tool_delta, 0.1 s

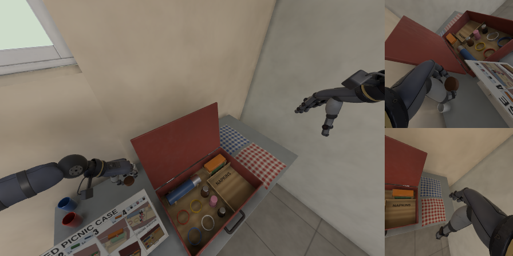R 394 263 335, 0 100 0, -5 0 100, 96, tips 15 -12 123, 21 106 124, 4 106 125, -13 107 122, -28 104 102. L -284 553 272, -2 100 3, -83 0 -55, 22, tips 14 -21 124, 14 -71 125, 7 -45 62, -10 -43 56, -22 -42 51. Base. Head -3 42. Camera 827, 0 67 75, 100 0 0

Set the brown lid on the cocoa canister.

R500500500t500500500 L528474471500500493485t502474492i504526492m500501501r500500500l501500500 B500500500
